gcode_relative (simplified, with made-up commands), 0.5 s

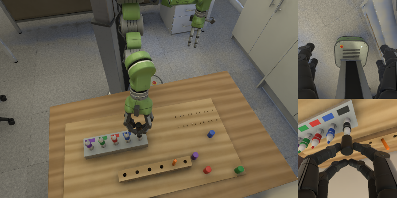R 250 -659 182, 6 -37 -93, 99 14 1, 18, tips 18 -18 147, 18 17 147, -18 8 143, -18 -6 143. L 384 60 79, 0 0 -100, 0 -100 0, 126, tips 18 74 147, 18 -74 147, -18 -74 147, -18 74 147. Base. Camera 354 -933 831, -13 53 -84, 96 26 2

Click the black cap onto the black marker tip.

T1 G91 G1 X-0.3 Y0.1 Z-28.1 A0.2 B-0.2 C0.0 S3.2
T1 M100 (thumb) 0.0 2.6 -0.9
T1 M100 (index) 0.0 -2.2 -1.1
T1 M100 (middle) 0.0 -1.7 -1.1
T1 M100 (ring) 0.0 1.3 -0.3
